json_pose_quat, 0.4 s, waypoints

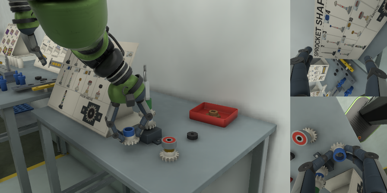R 270 -165 62, 0 0 -100, -70 72 0, 28, tips 0 -22 144, 12 23 146, -12 24 147. L 403 220 263, 69 0 -72, -72 0 -69, 126, tips 0 75 145, 12 -74 147, -12 -74 147. Base. Camera -205 -493 350, 82 48 -32, 49 -87 -4
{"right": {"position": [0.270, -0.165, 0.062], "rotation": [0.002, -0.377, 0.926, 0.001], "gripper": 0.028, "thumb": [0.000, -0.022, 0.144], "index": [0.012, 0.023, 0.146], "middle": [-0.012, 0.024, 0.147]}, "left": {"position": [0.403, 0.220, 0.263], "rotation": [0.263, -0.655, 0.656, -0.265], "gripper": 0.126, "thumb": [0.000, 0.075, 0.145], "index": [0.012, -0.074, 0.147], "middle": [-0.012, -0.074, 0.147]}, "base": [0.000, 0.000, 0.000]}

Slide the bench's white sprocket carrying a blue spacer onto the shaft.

{"right": {"position": [0.306, -0.164, 0.219], "rotation": [0.001, -0.377, 0.926, 0.001], "gripper": 0.013, "thumb": [0.000, 0.007, 0.131], "index": [0.012, -0.001, 0.137], "middle": [-0.012, -0.001, 0.137]}}
